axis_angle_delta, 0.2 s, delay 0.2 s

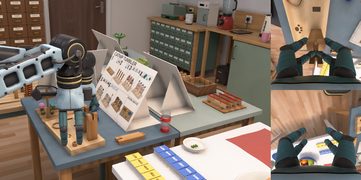R 472 -341 270, 0 0 -100, 0 100 0, 50, tips 19 -33 131, 19 33 131, -19 33 131, -19 -33 131. L 534 83 122, 0 -2 -100, 92 39 -1, 37, tips 18 26 131, 19 -26 131, -19 -7 127, -19 9 127. Base. Camera 467 -1042 661, 22 91 -36, 97 -22 4

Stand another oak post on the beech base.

right position: 0.0 0.0 0.0; rotation: -0.70 -0.71 -0.03 0.1; gripper: 5.0; thumb: 0.0 0.0 0.0; index: 0.0 0.0 0.0; middle: 0.0 0.0 0.0; ring: 0.0 0.0 0.1
left position: 0.0 -0.1 -0.1; rotation: -0.97 0.23 0.00 0.2; gripper: 5.4; thumb: 0.0 0.8 0.0; index: 0.0 -0.8 0.0; middle: 0.0 -2.3 0.4; ring: 0.0 2.1 0.4
